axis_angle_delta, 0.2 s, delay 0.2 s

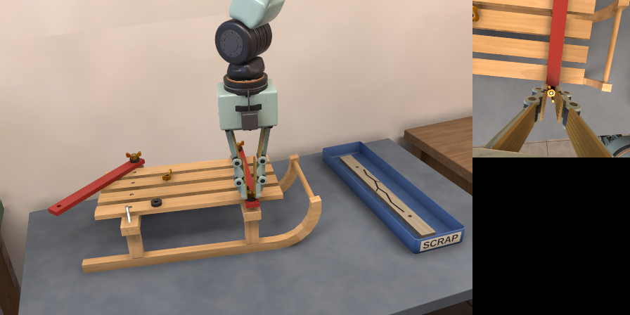R 642 208 191, 1 0 -100, -54 -84 0, 17. Base. Camera -97 773 764, 72 -52 -47, -61 -79 -5

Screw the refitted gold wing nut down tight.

position: 0.0 0.0 0.0; rotation: 0.01 -0.01 -1.00 21.4; gripper: 1.5
base: 0.0 0.0 0.0
